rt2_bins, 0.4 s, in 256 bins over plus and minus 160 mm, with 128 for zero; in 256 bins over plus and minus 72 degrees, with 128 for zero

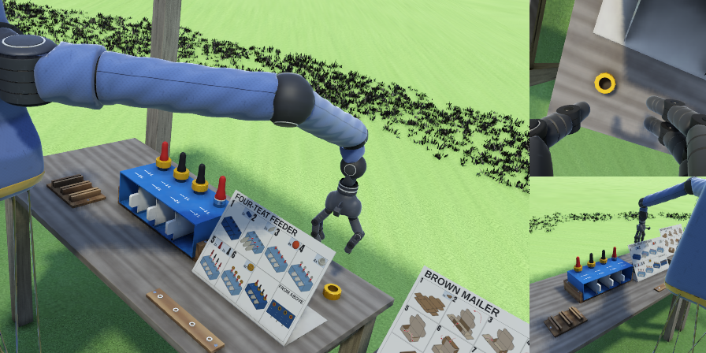R 787 -741 188, -1 1 -100, -10 99 1, 74, tips 0 -49 177, 15 48 178, -15 48 178. Base. Camera -664 -1280 1093, 79 45 -43, 55 -83 14

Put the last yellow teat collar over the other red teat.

0 129 102 67 128 128 138 130 128 128 128 128 128 128 128 128 128 128 128 128
